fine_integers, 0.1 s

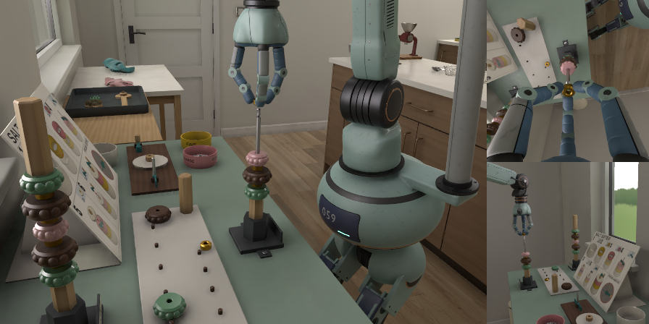R 356 79 296, 1 0 -100, -55 84 0, 17, tips 0 -16 146, 16 9 146, -13 8 146. Camera 765 679 460, -49 -79 -37, -85 53 1
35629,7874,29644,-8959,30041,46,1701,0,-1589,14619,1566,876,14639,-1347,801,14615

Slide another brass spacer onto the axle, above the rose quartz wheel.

35741,7936,29443,-8958,30041,46,239,0,-861,14306,410,282,14070,-373,262,14121
